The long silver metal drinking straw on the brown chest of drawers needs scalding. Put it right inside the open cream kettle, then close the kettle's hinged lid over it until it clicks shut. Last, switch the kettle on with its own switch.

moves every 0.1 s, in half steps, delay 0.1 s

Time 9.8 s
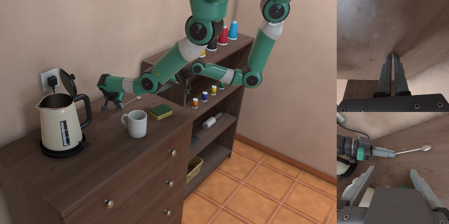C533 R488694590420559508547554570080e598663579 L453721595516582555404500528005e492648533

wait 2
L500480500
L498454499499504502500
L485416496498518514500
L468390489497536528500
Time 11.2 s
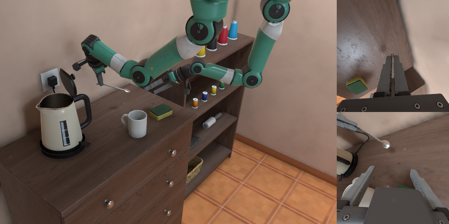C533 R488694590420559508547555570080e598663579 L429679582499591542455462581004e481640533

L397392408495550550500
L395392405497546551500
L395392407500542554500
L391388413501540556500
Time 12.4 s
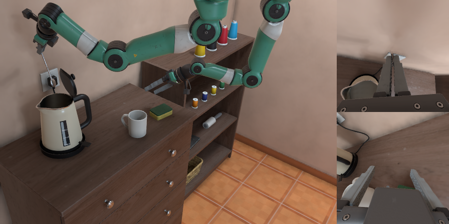C533 R488694590420559508547555570080e598663579 L383628542460573556546464581004e460612509

L540506399476536481500
L549524424482528476500
L539524455488516482500
hold
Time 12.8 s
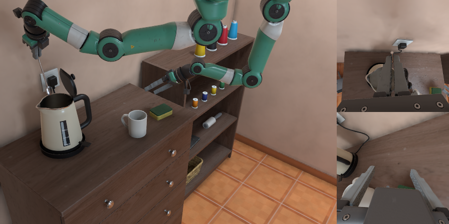C533 R488694590420559508547555570080e598663579 L389630529477582553556467576004e458602502

L511506491497504495500
hold
hold
L500500500
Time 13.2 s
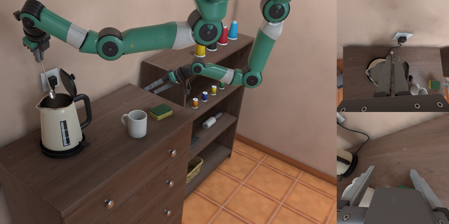C533 R488694590420559508547554570080e598663579 L391630528479583552557467575004e458601502

hold
L500504500
L502520499
L507542498
L511568499
L515590498
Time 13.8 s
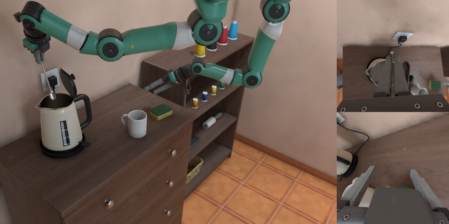C533 R488694590420559508547554570080e598663579 L391633527479583552557467575004e458603502

L519604499
L519614499
L519616499
L519618499
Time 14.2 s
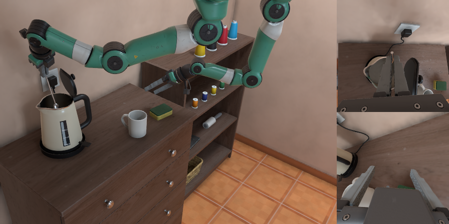C533 R488694590420559508547554570080e598663579 L394649527479583552557467575004e463618502

L519616499
L519616499
L519610499
L517598498
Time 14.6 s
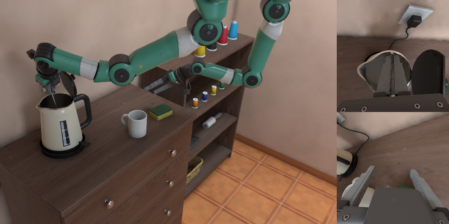C533 R488694590420559508547554570080e598663579 L396665527479583552557467575004e466625502

L513576499
L508552500
L504532499
L502522499
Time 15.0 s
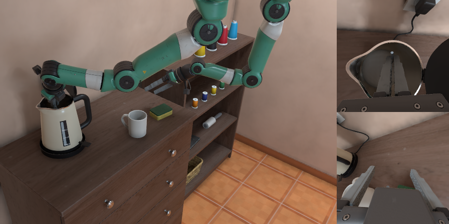C533 R488694590420559508547554570080e598663579 L398678527479583552557467575004e470630503

hold
hold
hold
hold
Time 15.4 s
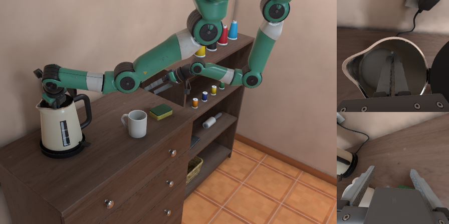C533 R488694590420559508547554570080e598663579 L398681527479583552557467575004e470631503

hold
L502502501498500499516
hold
hold
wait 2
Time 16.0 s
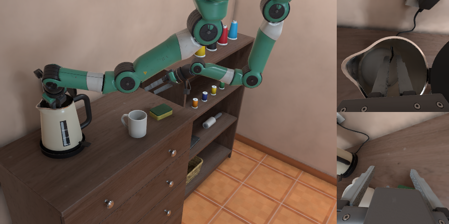C533 R488694590420559508547554570080e598663579 L399681527479583552557467575020e470631503

hold
L500496500
L501480496
L502460492501500502500
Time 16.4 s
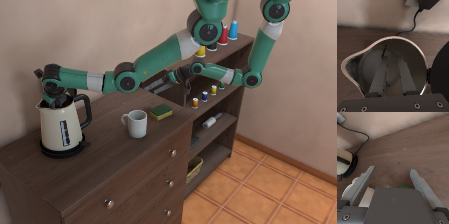C533 R488694590420559508547554570080e598663579 L399681527479583552557467575020e470631503

L506432479500500506500
L509416465500504515500
L525414438496508530500
L542428420490514545500
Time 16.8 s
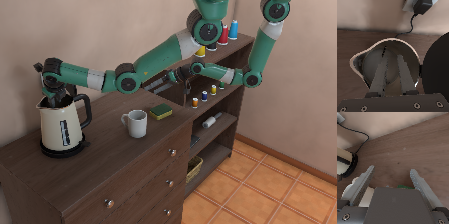C533 R488694590420559508547554570080e598663579 L399673525477582552558469575020e471632501

L570454417477514554500
L591478431469514554500
L612496468467516551500
L627502505473518547500
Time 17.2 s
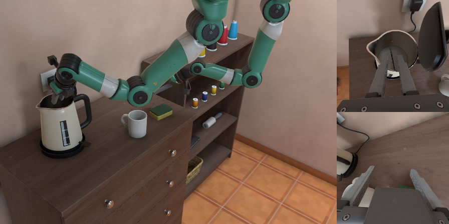C533 R488694590420559508547554570080e598663579 L409664512458579545569495573020e487647498

L629492545482526543500
L619476574492530544500
L577454591500530546500
L533438594506526547500
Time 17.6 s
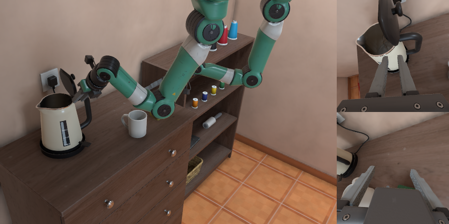C533 R488694590420559508547554570080e598663579 L428662518445571543575520563020e506658504

L489436580510518546500
L466444557514510541500
L466462532513504528500
hold
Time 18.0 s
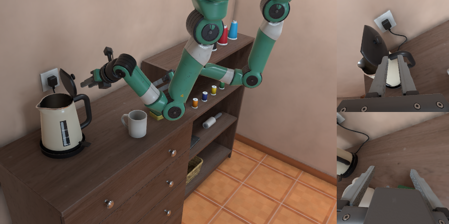C533 R488694590420559508547554570080e598663579 L427653529434555552574535558020e510660507

L490490506504500507500
hold
hold
L500500500
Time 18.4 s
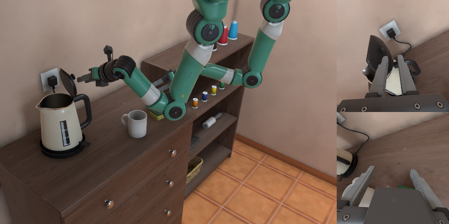C533 R488694590420559508547554570080e598663579 L426651531432550553572537558020e511660507

L499500498500500500480
L486496490
L471492478
L450492462495500495500
L437500450491500489500
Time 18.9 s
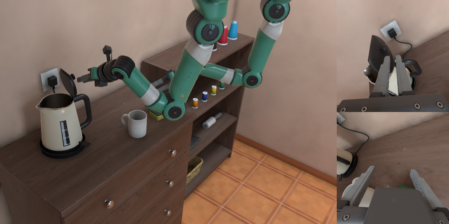C533 R488694590420559508547554570080e598663579 L423650529432550553573536558000e507659505

L429516441486500482500
L427534441482500476500
L431552442480500474500
L436564447478500473500
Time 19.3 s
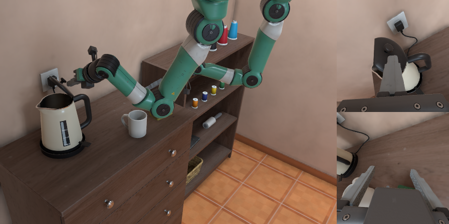C533 R488694590420559508547555570080e598663579 L414652522436558551575534556000e498654502

L447566457480500476500
L461564467482498481500
L477552479487498486500
L489540489
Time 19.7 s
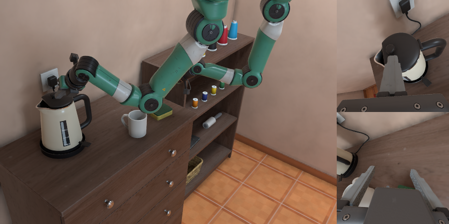C533 R488694590420559508547555570080e598663579 L405662514445571544580529552000e488648500

L495528497
L497522497
hold
hold
